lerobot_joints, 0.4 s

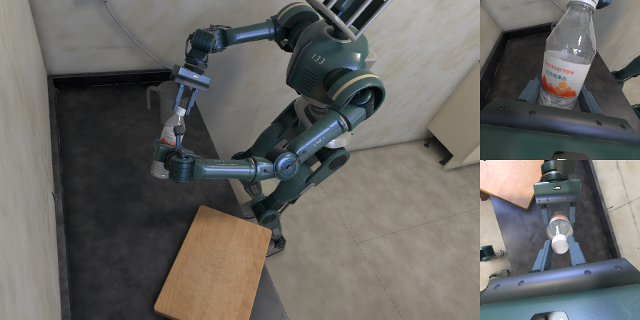R joints 74 9 -55 84 60 -84 153, 559 65 272, 38 44 -81, 92 -9 38, 30. L joints 60 17 -28 44 -87 92 -102, 605 111 166, -6 -87 -49, -92 24 -30, 64. Torso joints 382. Camera 817 872 999, -37 -58 -73, -92 35 19
{"right_j1.pos": 74.1, "right_j2.pos": 8.7, "right_j3.pos": -55.2, "right_j4.pos": 84.1, "right_j5.pos": 59.5, "right_j6.pos": -84.5, "right_j7.pos": 152.8, "right_grip.pos": 27, "left_j1.pos": 60.1, "left_j2.pos": 17.1, "left_j3.pos": -28.1, "left_j4.pos": 44.0, "left_j5.pos": -86.6, "left_j6.pos": 92.4, "left_j7.pos": -102.4, "left_grip.pos": 58, "t1.pos": 381.8}

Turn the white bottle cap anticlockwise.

{"right_j1.pos": 75.6, "right_j2.pos": 9.6, "right_j3.pos": -57.5, "right_j4.pos": 83.8, "right_j5.pos": 61.5, "right_j6.pos": -83.1, "right_j7.pos": 141.9, "right_grip.pos": 0, "left_j1.pos": 59.9, "left_j2.pos": 17.1, "left_j3.pos": -28.1, "left_j4.pos": 44.3, "left_j5.pos": -86.5, "left_j6.pos": 92.3, "left_j7.pos": -102.5, "left_grip.pos": 49, "t1.pos": 383.5}
